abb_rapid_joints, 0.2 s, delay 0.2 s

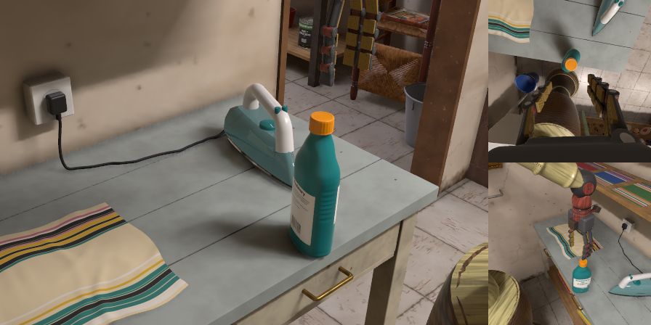R joints 53 -9 27 104 0 58 160, 295 -358 349, 0 0 -100, -55 -84 0, 80. Torso joints 261. Camera 397 542 699, 4 -86 -51, -100 -6 3
MoveAbsJ [53.5,-9.4,27.3,104.4,-0.2,57.8,160.0], vmax, fine, tool0;
g_MoveTo 79.7;
Set_torso [261.0];

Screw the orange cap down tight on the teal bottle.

Stop;
